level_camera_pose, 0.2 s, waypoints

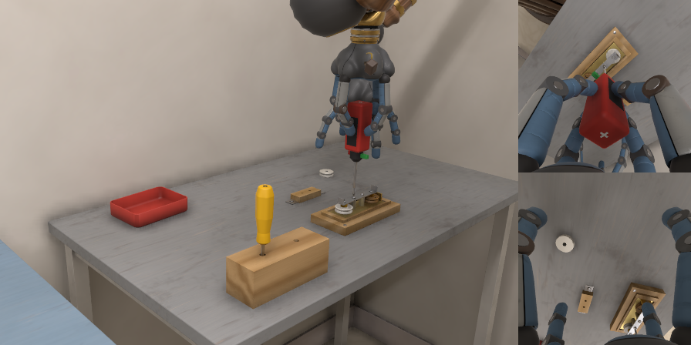R 274 400 1446, 0 100 0, 23 0 -97, 195, tips 0 -110 179, 109 0 179, 0 109 179, -109 0 179. L 223 298 1194, 1 100 -1, -73 0 -68, 35, tips 0 27 179, 27 0 179, 0 -28 179, -28 0 179. Base. Camera 519, 1 32 95, 100 -2 0
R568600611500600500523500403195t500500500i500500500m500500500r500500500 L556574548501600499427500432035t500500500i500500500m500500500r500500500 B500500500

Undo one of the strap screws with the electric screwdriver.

L556575548501600499427500432021t500478488i469500481m500532482r532501481
